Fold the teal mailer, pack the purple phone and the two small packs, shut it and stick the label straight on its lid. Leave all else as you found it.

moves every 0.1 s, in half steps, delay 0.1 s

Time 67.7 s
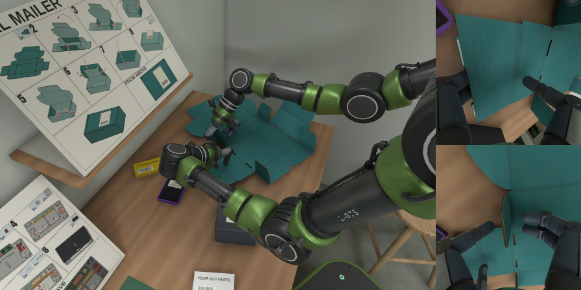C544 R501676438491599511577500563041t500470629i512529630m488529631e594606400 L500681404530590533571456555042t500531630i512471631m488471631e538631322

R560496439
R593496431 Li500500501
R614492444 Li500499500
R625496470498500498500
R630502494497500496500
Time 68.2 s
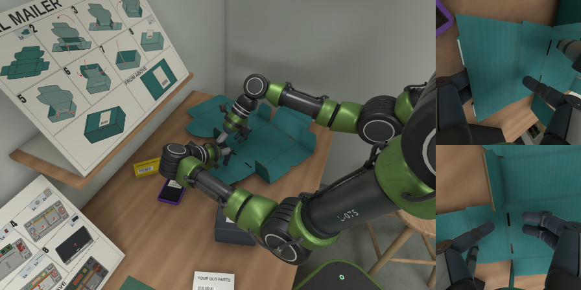C544 R513675428491599511577500563041t500470629i512529630m488529631e607621392 L500681404530590533571456555043t500531630i512471631m488471631e538631322

R626510520493500491500
R622518540492500487500 Li500501500
R618524551490500483500
R612526553490500483500
R589530542492500487500
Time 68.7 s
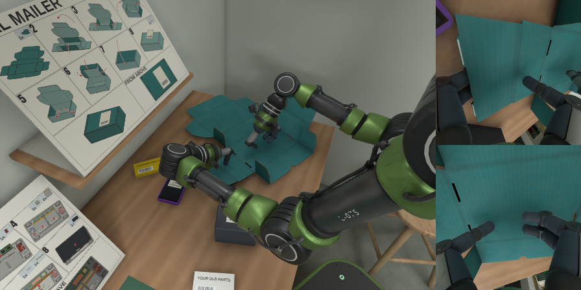C544 R538678432497600507577498563041t500470629i512529630m488529631e623629388 L500681404530590533571456555043t500531630i512471631m488471631e538631322

R561536528495500491500 L502500500498500502500
R532538514 L504504502490500513500
R513536506 L505508505481498526500
R504524501500500498500 L505510505471498535500
Rt500499501 L506512503469496540500
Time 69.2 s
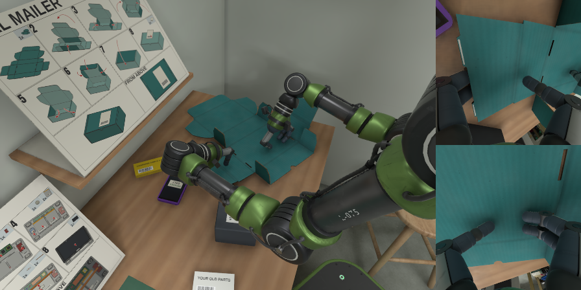C544 R551685438503600503577496564041t500471629i512529630m488529631e627630390 L500682404525593528573463557043t500531630i512471631m488471631e539631322

R504514501 L506512503467496540500
Rt500498503 L507512505469496540500
Rt500497503 L507506505467496540500
Rt500497504 L508504503467496540500
Rt500496504 L506500503467496540500m500500499
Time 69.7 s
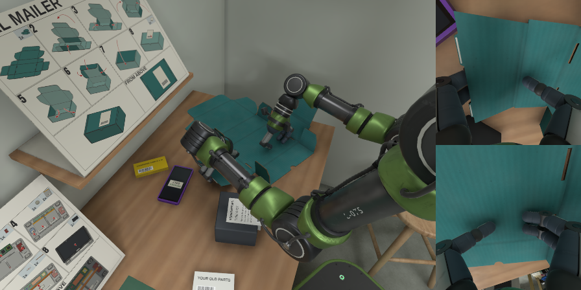C544 R550685438503600503577496564040t500472627i512529630m488529631e627630390 L500684404497600506577498563042t500530629i512470631m488471631e545632324

L506500501469496540500i500501499
Rt500496504 L504500501469496540500
Rt500496504 L506498503471496535500
L511484507486498516500i500501500
Rt500496504 L516470514505500495500t500503503i500501500
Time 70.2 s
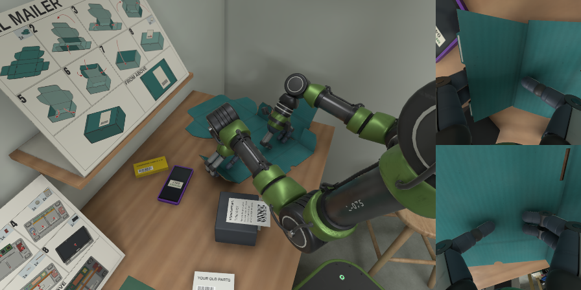C544 R551685438502600502577497564041t500471628i512529630m488529631e627630390 L501683404471594485572532562041t500528628i512471630m488471630e549631329

Rt500496505 L522458519519502476500
Rt500495505 L526452521526502469500m500501500
L529450524529504465500t500500499i500502500
L533446526526504467500t500499499
Rt500494504 L540446531526504467500
